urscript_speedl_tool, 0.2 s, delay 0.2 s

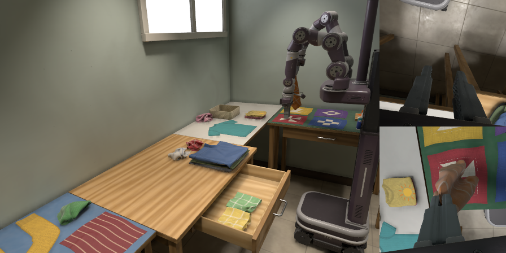R 858 312 2116, -6 97 25, 86 18 -49, 3. L 601 505 1580, 0 100 0, -53 0 -85, 31. Base. Camera 1485, -2 32 95, 100 7 0

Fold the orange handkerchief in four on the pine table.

speedl(in_tool([0.000, 0.000, 0.000, 0.00, 0.00, 0.00]), a=5) # right
rq_move(255) # right
speedl(in_tool([0.000, 0.000, 0.000, 0.00, 0.00, 0.00]), a=5) # left
rq_move(171) # left
set_base([0.000, 0.000, 0.00])
